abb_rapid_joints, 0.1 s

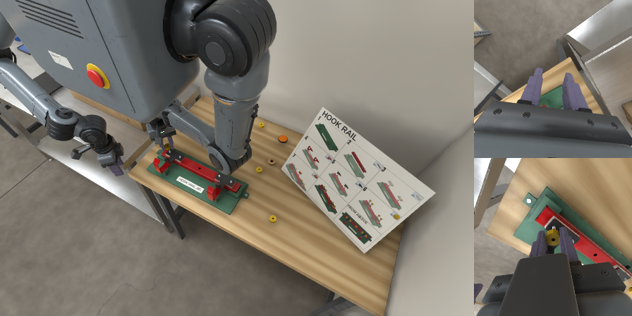R joints 1 0 -73 84 -20 -85 43, 136 129 89, -1 -1 -100, 76 -65 0, 24. L joints -28 54 -82 122 43 -58 1, -45 204 112, 0 0 -100, 71 70 0, 36. Torso joints 715. Base. Camera -299 -445 917, 51 30 -81, 50 -87 -1
T_ROB_R: MoveAbsJ [1.4,-0.3,-73.0,84.5,-19.6,-85.4,42.8], vmax, fine, tool0;
T_ROB_R: g_MoveTo 24.4;
T_ROB_L: MoveAbsJ [-27.7,53.8,-82.1,121.6,43.4,-58.2,0.9], vmax, fine, tool0;
T_ROB_L: g_MoveTo 35.8;
Set_torso [715.0];
Set_base [0.0,0.0,0.0];

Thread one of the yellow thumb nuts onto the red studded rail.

T_ROB_R: MoveAbsJ [1.4,-0.3,-73.0,84.5,-19.6,-85.5,42.9], vmax, fine, tool0;
T_ROB_R: g_MoveTo 0.1;
T_ROB_L: MoveAbsJ [-27.6,53.6,-81.9,121.3,42.9,-58.2,1.3], vmax, fine, tool0;
